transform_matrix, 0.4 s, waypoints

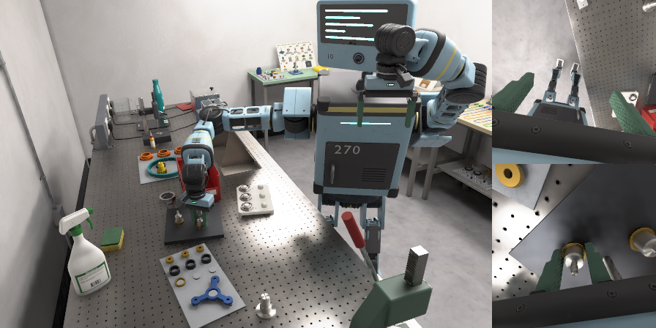R 349 -578 40, -1 -1 -100, -16 -99 1, 32. L 432 2 477, 0 0 -100, 0 -100 0, 110. Base. Camera 1373 -176 833, -87 -18 -46, -18 98 -5
right matrix: 0.987 -0.161 -0.009 0.349 -0.161 -0.987 -0.006 -0.578 -0.008 0.007 -1.000 0.040; gripper: 0.032
left matrix: 1.000 0.002 0.001 0.432 0.002 -1.000 0.000 0.002 0.001 0.000 -1.000 0.477; gripper: 0.110
base: 0.000 0.000 0.000

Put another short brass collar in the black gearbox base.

right matrix: 0.987 -0.161 -0.008 0.350 -0.161 -0.987 -0.006 -0.578 -0.007 0.008 -1.000 0.033; gripper: 0.023
left matrix: 1.000 0.002 0.001 0.432 0.002 -1.000 0.000 0.002 0.001 0.000 -1.000 0.478
